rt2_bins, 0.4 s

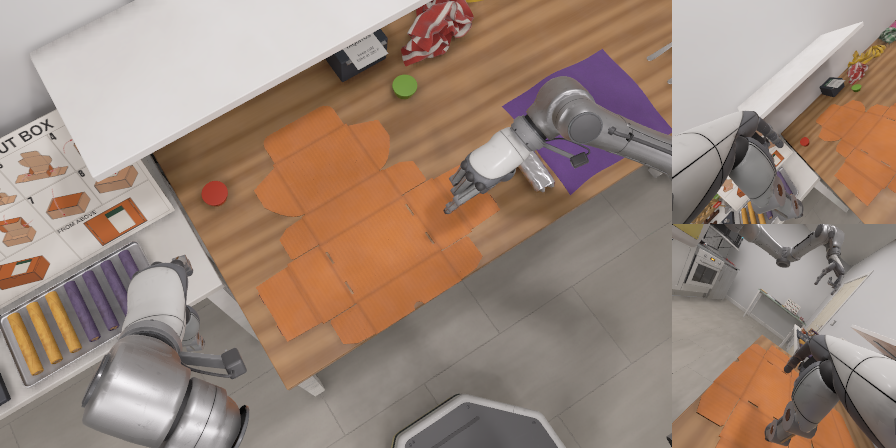R 581 -189 134, 0 34 -94, 0 94 34, 53, tips 11 2 134, 17 96 135, 7 47 80, -11 43 72. L 594 295 395, 3 -5 -100, -96 27 -5, 55, tips 11 -2 134, 16 -99 136, 7 -47 81, -11 -43 72. Base. Camera 362 193 1136, 29 -14 -95, -53 -85 -3

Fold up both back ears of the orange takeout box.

0 160 129 116 128 128 128 181 130 139 119 128 117 120 128 128 128 128 128 128 150 98 73 120 115 70 175 130 117 120 128 139 120 128 128 128 128 128 128 128 128 128
